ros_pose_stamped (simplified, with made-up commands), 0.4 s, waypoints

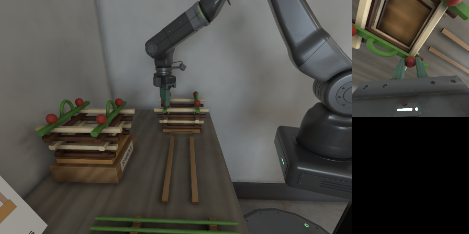R 628 -84 144, 0 0 -100, -79 61 -1, 25. Base. Camera 331 597 397, 31 -86 -40, -94 -34 -1
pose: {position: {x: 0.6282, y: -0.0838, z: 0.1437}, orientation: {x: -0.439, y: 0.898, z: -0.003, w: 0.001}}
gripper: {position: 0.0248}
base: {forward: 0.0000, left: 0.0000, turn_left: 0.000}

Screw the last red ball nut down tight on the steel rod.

pose: {position: {x: 0.6271, y: -0.0833, z: 0.1430}, orientation: {x: -0.368, y: 0.930, z: -0.002, w: 0.000}}
gripper: {position: 0.0139}
